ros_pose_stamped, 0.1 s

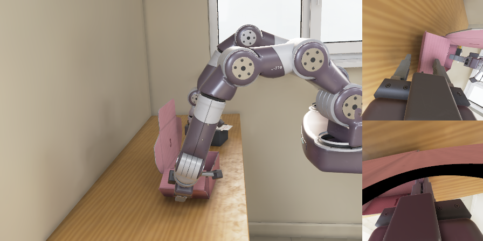R 522 -106 68, 2 -2 -100, 4 -100 2, 9. L 505 184 65, 34 -70 -63, 2 -66 75, 59. Base. Camera 186 1190 554, 28 -93 -25, -96 -28 -6
right_pose: {position: {x: 0.5220, y: -0.1056, z: 0.0682}, orientation: {x: 1.000, y: 0.020, z: 0.011, w: 0.008}}
right_gripper: {position: 0.0086}
left_pose: {position: {x: 0.5049, y: 0.1838, z: 0.0652}, orientation: {x: 0.899, y: 0.079, z: 0.152, w: 0.403}}
left_gripper: {position: 0.0590}
base: {forward: 0.0000, left: 0.0000, turn_left: 0.000}

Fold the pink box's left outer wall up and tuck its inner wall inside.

right_pose: {position: {x: 0.5221, y: -0.1052, z: 0.0681}, orientation: {x: 1.000, y: 0.020, z: 0.011, w: 0.008}}
right_gripper: {position: 0.0003}
left_pose: {position: {x: 0.5053, y: 0.1641, z: 0.0716}, orientation: {x: 0.899, y: 0.079, z: 0.151, w: 0.403}}
left_gripper: {position: 0.0564}
